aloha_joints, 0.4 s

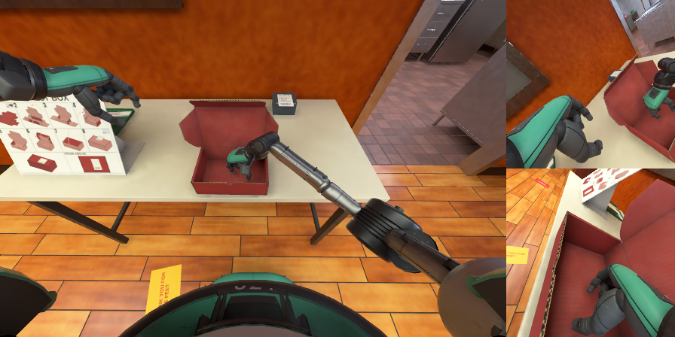R joints 42 12 -51 78 48 -61 -21, 500 58 815, 0 -1 -100, 46 89 -1, 37, tips 19 1 124, 17 64 123, 6 44 70, -10 41 63, -21 40 57. L joints 28 110 -23 125 107 -26 1, 455 296 1119, 27 -15 -95, -86 41 -31, 25, tips 15 -19 124, 15 -75 125, 6 -43 74, -10 -40 66, -22 -39 60. Torso joints 299. Base. Head 0 48. Camera 103 -1 1349, 62 0 -78, 0 -100 0
[0.487, 1.917, -0.405, 2.187, 1.865, -0.462, 0.010, 0.26, 0.015, -0.019, 0.124, 0.015, -0.075, 0.125, 0.006, -0.043, 0.074, -0.010, -0.040, 0.066, -0.022, -0.039, 0.060, 0.734, 0.206, -0.894, 1.359, 0.829, -1.066, -0.358, 0.39, 0.019, 0.001, 0.124, 0.017, 0.064, 0.123, 0.006, 0.044, 0.070, -0.010, 0.041, 0.063, -0.021, 0.040, 0.057, 0.299, 0.000, 0.000, 0.000, 0.001, 0.836]

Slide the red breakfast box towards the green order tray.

[0.467, 1.899, -0.382, 2.173, 1.856, -0.475, 0.012, 0.25, 0.015, -0.020, 0.124, 0.015, -0.075, 0.125, 0.006, -0.043, 0.074, -0.010, -0.040, 0.066, -0.021, -0.039, 0.060, 0.831, 0.064, -0.887, 1.049, 0.885, -0.973, -0.505, 0.18, 0.016, 0.025, 0.123, 0.016, 0.069, 0.124, 0.006, 0.044, 0.066, -0.010, 0.041, 0.058, -0.020, 0.041, 0.054, 0.299, 0.000, 0.000, 0.000, 0.002, 0.836]
